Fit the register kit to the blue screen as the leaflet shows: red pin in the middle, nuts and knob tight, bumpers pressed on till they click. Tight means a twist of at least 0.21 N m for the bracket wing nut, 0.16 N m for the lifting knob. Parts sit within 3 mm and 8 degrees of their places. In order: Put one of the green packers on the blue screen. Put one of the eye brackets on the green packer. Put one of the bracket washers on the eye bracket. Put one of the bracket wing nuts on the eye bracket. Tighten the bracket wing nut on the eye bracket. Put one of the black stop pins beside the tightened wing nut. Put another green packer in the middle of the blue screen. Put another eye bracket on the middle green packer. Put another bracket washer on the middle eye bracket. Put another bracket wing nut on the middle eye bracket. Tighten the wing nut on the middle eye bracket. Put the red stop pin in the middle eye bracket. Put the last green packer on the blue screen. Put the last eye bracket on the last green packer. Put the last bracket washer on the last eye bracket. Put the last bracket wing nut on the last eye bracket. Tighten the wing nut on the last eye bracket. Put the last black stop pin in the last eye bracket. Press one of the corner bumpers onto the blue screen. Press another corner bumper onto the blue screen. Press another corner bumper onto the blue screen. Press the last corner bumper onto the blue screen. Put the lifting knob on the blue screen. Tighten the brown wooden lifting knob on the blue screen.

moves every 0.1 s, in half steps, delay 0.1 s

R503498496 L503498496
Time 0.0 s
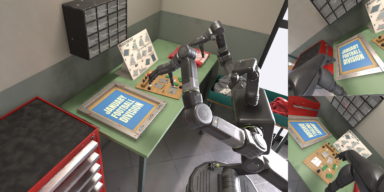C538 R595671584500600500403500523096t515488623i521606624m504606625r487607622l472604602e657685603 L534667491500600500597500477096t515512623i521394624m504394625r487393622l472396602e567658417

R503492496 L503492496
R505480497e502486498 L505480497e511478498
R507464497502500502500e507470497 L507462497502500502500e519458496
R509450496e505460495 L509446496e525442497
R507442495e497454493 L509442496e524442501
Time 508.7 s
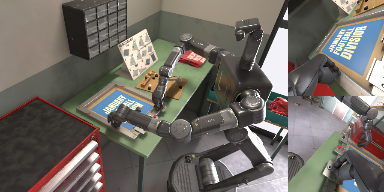C538 R541732519512599494450501413000t512547621i521544623m504558625r487550621l473551609e583658607 L475736474498600501547501412000t513451621i521456623m505451623r488449622l472412610e552683416

Rt510533479
R492498498500514500500t511533479
R490498498500536500500m501486493
R489498496500556500500t509534478m501487494r501497499
R489498496500564500500
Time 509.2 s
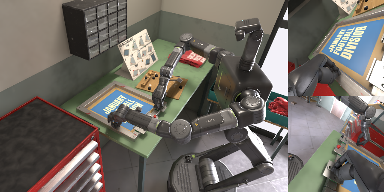C538 R541732519512599493443501418000t512547621i520543623m504558625r487550621l473551609e583658607 L475736474498600501547501412000t513451621i521456623m505451623r488449622l472412610e552683416

R489498496500566500500
R487498495500566500500
R484498497500566502500r501493497e489532486
R484498497500566502500t510534478e481526484
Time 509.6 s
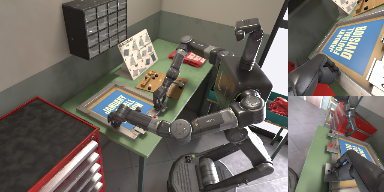C538 R540732518508599489415501447000t511547621i520542622m505558625r487552622l473551609e584663607 L475736474498600501547501412000t513451621i521456623m505451623r488449622l472412610e552683416

R486498499500566502500r501495498e474526477
R485498501500566500500e467528469
R485498501500562500500e466526467
R487498504500554500500e468520467
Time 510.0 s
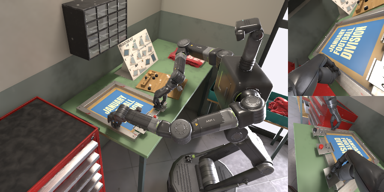C538 R539732517502599486401500487000t511547621i520542622m505558625r487552622l473551609e580668603 L475736474498600501547502412000t513451621i521456623m505451623r488449622l472412610e552682416

R487498504502548500500
R487498504502546500500t511535477r501493497
R489498506502544500500
R489498506500544500500
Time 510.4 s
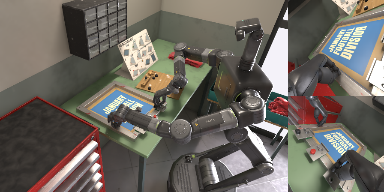C538 R538732517497599486402500519000t511546622i520542622m505558625r487553622l473551609e573672597 L475736474498600501547502412000t513451621i521456623m505451623r488449622l472412610e552683416

R489500506500538498500
R491500506500528498500r502491496
Rm500487494
R493500507502508500500
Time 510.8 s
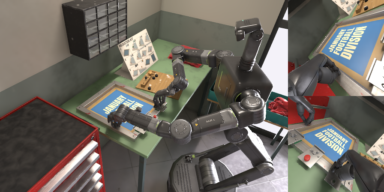C538 R537732517494599487409500541000t510546622i520542622m505558625r486555623l473551609e570676591 L475736474498600501547502412000t513451621i521456623m505451623r488449622l472412610e552683416

hold
Rm500488494
hold
R495500507500500498500t509528484i499488493m500491495r502492497
R495500503500492498500t503510496i500496498m500497499r501497499
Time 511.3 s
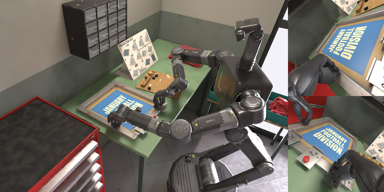C538 R537732517494599487410500543000t510546622i520542622m505558625r486555623l473551609e569676591 L475736474498600501547502412000t513451621i521456623m505451623r488449622l472412610e552683416

R496500499500482500500t500499500i500501500m500501500r500501500l500501500
R496500499500484500500t500499500i500501500m500501500r500502500l500502500e506488511
R496500499t500499500i500502500m500502500r500503500l500503500
R496498499t501498500i500502500m500502500r500503500l500503500
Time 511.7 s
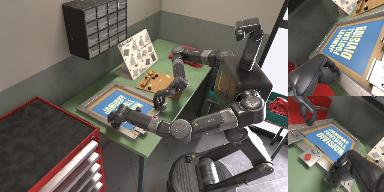C538 R537732517495599487406500535000t509544622i521543623m505559625r487555623l473551609e570675593 L475736474498600501547501412000t513451621i521456623m505451623r488449622l472412610e552683416

R496494499t502495501i500510502m500506500r500507500l500506500
R496488499t504491502i500514503r500507499l500510500
R496482499t505491502i501515503m499502500r501505499
R498476500t504493501i500510501m499498500l500507500
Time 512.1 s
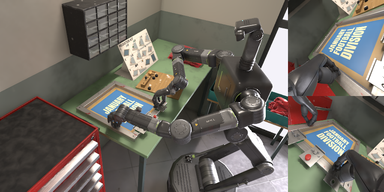C538 R536731517495599487406500534004t510539623i521551624m505564625r487562623l473558609e570674593 L475736474498600501547501412000t513451621i521456623m505451623r488449622l472412610e552683416

R498472502r501500500
R501476515504502499500i500503500
R507486528507506495500
R511492539509508496500t501499501
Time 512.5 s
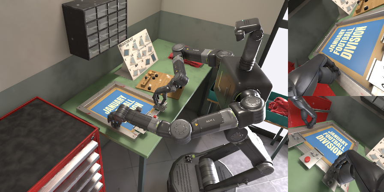C538 R537726518495599487406500534014t514532624i521561625m504563625r488564622l473565609e570672593 L475736474498600501547501412000t513451621i521456623m505451623r488449622l472412610e552683416

R510494541509508496500e513484517
R510494541511508496500
R509494538511508494500
R511494539511508494500
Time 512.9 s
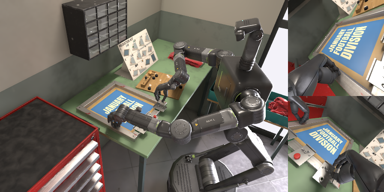C538 R539724526497600494408500540016t515531625i521562625m504562625r488563622l473565609e573669597 L475736474498600501547501412000t513451621i521456623m505451623r488449622l472412610e552683416

R509494536509506496500
R505496525507504497500
R500498510
hold
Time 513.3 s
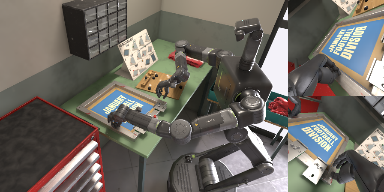C538 R542723533499600500410500543016t515531625i521562625m504562625r488563622l473565609e575668600 L475736474498600501547501412000t513451621i521456623m505451623r488449622l472412610e552683416

hold
hold
hold
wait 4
R489500482496506501500t500502499r500497500l500498500
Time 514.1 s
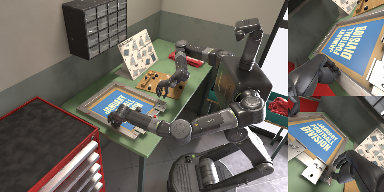C538 R542723533500600500410500544016t515531625i521562625m504562625r488563622l473565609e575668600 L475736474498600501547501412000t513451621i521456623m505451623r488449622l472412610e552683416

R483500462491510504500t500507498i500498499m500498499
R476502446487512506500t500502500i500499500m500498500
R474504444486512508500t500504499i500499500m500499500l500499500e465514459
R477508451489512506500t501510497i500495499m500498499
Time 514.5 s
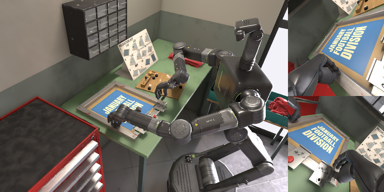C538 R539723526497600494413500549011t515535624i521561625m504561625r488561622l472563609e571670595 L475736474498600501547501412000t513451621i521456623m505451623r488449622l472412610e552683416

R481510460491510506500t500498500i500499500m500499500
R489514473493506503500t500501500m500499500
R492516486t500505498i500498499m500498499
R495514495498502500500t500496501i500501500m500500501
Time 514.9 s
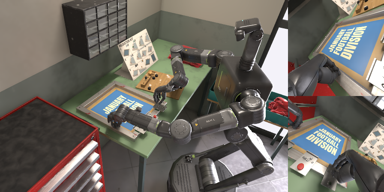C538 R536725519493599489416500554007t515538623i521559625m504560625r488560622l472562609e567673589 L475736474498600501547501412000t513451621i521456623m505451623r488449622l472412610e552683416

Ri500501501
Rm500501501
R498500500
hold
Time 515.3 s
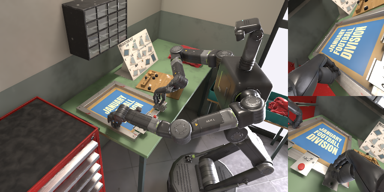C538 R536727518493599488416501554011t515534624i521560626m504560625r488560622l472562609e567674588 L475736474498600501547501412000t513451621i521456623m505451623r488449622l472412610e552683416

R498506500
R496518499
R496526499
R498524500
R498516500
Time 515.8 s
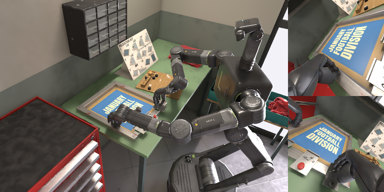C538 R536729518493599488416500554011t515534624i521560626m504560625r488560622l472562609e567675588 L475736474498600501547501412000t513451621i521456623m505451623r488449622l472412610e552683416

R496508499
R496504499
hold
R498502500
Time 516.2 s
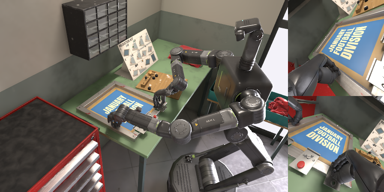C538 R536731518493599488416500554011t515534624i521560626m504560625r488560622l472562609e567676588 L475736474498600501547501412000t513451621i521456623m505451623r488449622l472412610e552683416

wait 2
Rt500502500i500497500m500497500r500496500l500497500
Rt500504500i500495500m500495500r500494500l500495500
Ri500494500m500499500l500495500
Rt500504500i500494499r500494499l500495500
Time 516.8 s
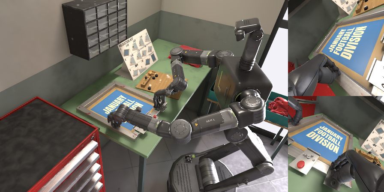C538 R536732519493599488416500554006t515536624i521557626m504558626r488556622l472559609e567677588 L475736474498600501547501412000t513451621i521456623m505451623r488449622l472412610e552683416

Rt500504500i500495499l500495500
Rt500502500i500496500r500499500
Rt501515494i499493497m500494497r500498499l500497500
Rt504530484i498484492m501489495r501495498
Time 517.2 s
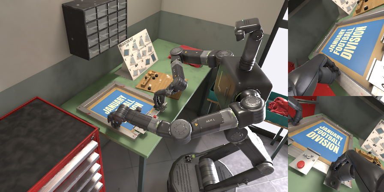C538 R536731519493599488416500554002t515538625i521552626m504559626r488554622l472553609e567677588 L475736474498600501547501412000t513451621i521456623m505451623r488449622l472412610e552683416

Rt506540474i498478487m501486493r501493497
Rt506538476i498480489
Rt508536478r501492496l501499500
Rr501491496
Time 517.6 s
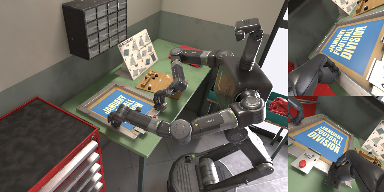C538 R536732518493599488416500554000t512543622i520543621m505557625r487555622l472552609e567677588 L475736474498600501547502411000t513451621i521456623m505451623r488449622l472412610e552683416

Rm500486494l500499500
Rt510536478l500499500
R497500506502510500500
R495500507502524500500i498487492r502490496
R495500507500536500500t512537477e485510473
R494500509500542500500r502489495
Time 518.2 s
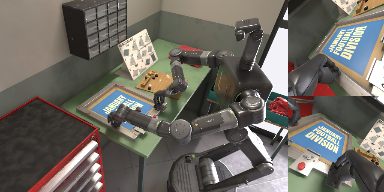C538 R536731518491599489420500560000t511542622i521542621m505557625r487555623l472551609e566678586 L475736474498600501547502411000t513451621i521456623m505451623r488449622l472412610e552683416

R494500509500544498500i498487493e483508470
R494502509500544498500e479500470
R496502509500536498500t513538477e482492476
R497500507500522500500
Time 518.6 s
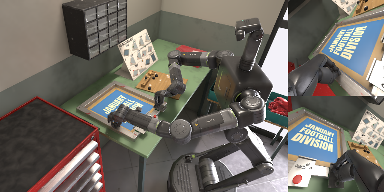C538 R535731518489599491439500579000t511542623i520542621m505557625r487556623l472551609e563679581 L475736474498600501547502411000t513451621i521456623m505451623r488449622l472412610e552682416

Rt514538477l500499500
hold
Rm500487494
R499502506500506498500t515539476
R498502508500518498500e494498491
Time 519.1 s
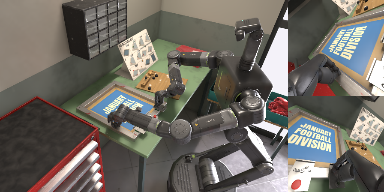C538 R535731518488599492443500582000t511542623i520542621m505557625r486556623l472550609e561678579 L475736474498600501547502411000t513451621i521456623m505451623r488449622l472412610e552682416

R498502510500534498500e483482480
R496502509500544498500r503487494e477468473
R498502510500544498500t516539476e477464473
R498502508500530498500e485476483
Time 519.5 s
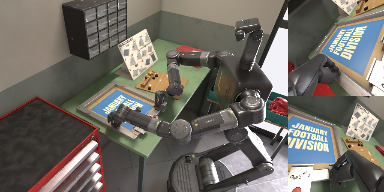C538 R534731519487599494456500590000t511541623i520541621m504557625r487556623l472550609e559675576 L475736474498600501546502411000t513451621i521456623m505451623r488449622l472412610e552682416

R498502508r501487494
R498502508500506498500t517540475
Rm500487494
Rr502486493
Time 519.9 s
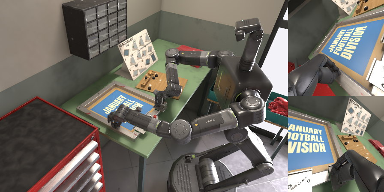C538 R534731519486599495467500594000t511541623i520541621m504557625r487557623l472550609e557672573 L475736474498600501546502411000t513451621i521456623m505451623r488449622l472412610e552683416

R500502508500510498500t518540475
R500502508500522498500e494492491
R500502508500532498500e489484482
R500502508500534498500r503487494e489482484
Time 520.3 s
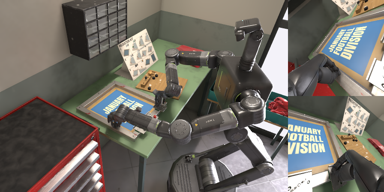C538 R534731520486599496471500596000t511541623i520541621m504557625r486556623l472550609e556672572 L475736474498600501546502411000t513451621i521456623m505451623r488449622l472412610e552683416

R500502508500528498500t519540475e494490491
R498502508500518498500
Rr502487493
hold
